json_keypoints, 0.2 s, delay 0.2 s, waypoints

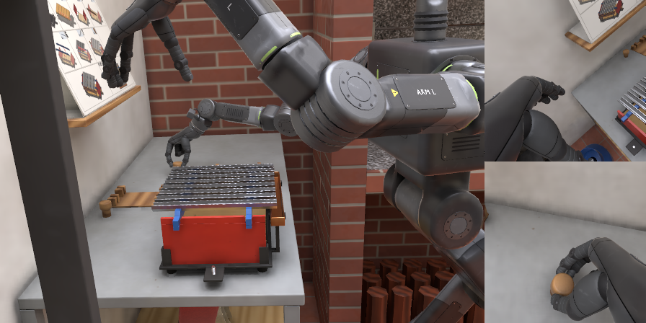R 551 -625 862, 17 30 -94, 86 -51 -1, 26, tips 15 24 124, 24 63 125, 6 65 125, -10 41 57, -22 41 53. L 561 154 1269, -11 -16 -98, -90 43 3, 96, tips 15 12 123, 21 -106 124, 4 -106 125, -13 -107 122, -28 -104 102. Base. Camera 520 922 1364, -12 -94 -31, -99 14 -5
{"right": {"points": [530.7, -660.9, 974.7, 531.4, -613.7, 862.0, 570.8, -637.2, 861.7], "thumb": [15.1, 23.5, 124.4], "index": [24.2, 63.4, 125.0], "middle": [6.3, 65.3, 125.3], "ring": [-9.6, 40.7, 57.5], "little": [-21.5, 40.7, 52.7]}, "left": {"points": [573.9, 173.5, 1386.4, 508.2, 178.9, 1270.6, 613.0, 129.5, 1266.9], "thumb": [15.1, 12.0, 123.1], "index": [21.1, -105.6, 124.2], "middle": [4.0, -106.2, 125.3], "ring": [-12.5, -106.9, 121.5], "little": [-28.1, -104.4, 102.2]}, "base": [0.0, 0.0, 0.000]}

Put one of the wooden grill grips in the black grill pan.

{"right": {"points": [536.1, -640.7, 1048.5, 542.6, -597.3, 935.7, 569.7, -613.3, 935.5], "thumb": [16.1, 46.5, 117.4], "index": [22.0, 54.2, 122.1], "middle": [5.3, 53.3, 120.3], "ring": [-9.7, 41.8, 56.0], "little": [-21.3, 40.9, 51.8]}, "left": {"points": [573.2, 174.1, 1386.5, 507.9, 179.4, 1270.4, 612.9, 130.2, 1267.2], "thumb": [15.0, 12.0, 123.1]}, "base": [0.2, 0.2, -0.001]}
